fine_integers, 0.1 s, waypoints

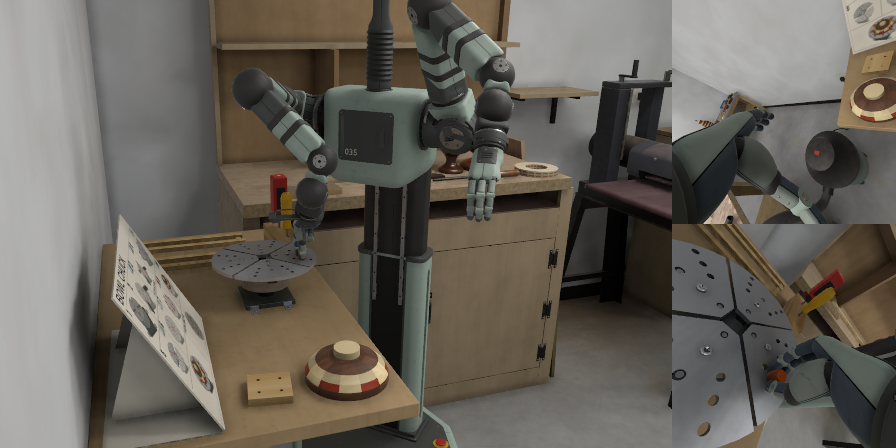R 304 -81 120, 0 0 -100, -81 -59 0, 13, tips 13 25 104, 20 50 105, 5 52 105, -9 36 46. L 416 353 318, -1 0 -100, -98 -18 0, 81, tips 13 31 88, 18 -110 90, 4 -111 90, -11 -111 88. Base. Camera 1505 608 654, -85 -42 -32, -45 89 1
30407,-8130,11972,27963,-14248,64,1300,1277,2547,10428,1976,5035,10513,546,5180,10506,-853,3639,4642,41586,35270,31827,-24120,20128,118,8060,1278,3123,8849,1814,-11030,8962,366,-11111,9032,-1067,-11071,8818,0,0,0

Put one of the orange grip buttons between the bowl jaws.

30434,-8115,12050,27965,-14252,62,99,1325,2846,10378,1976,4835,10463,546,4979,10456,-848,3559,4685,41588,35183,31851,-24026,20214,93,8060,1284,3135,8844,1805,-11078,8976,370,-11045,9064,-1065,-11087,8807,7,-33,10
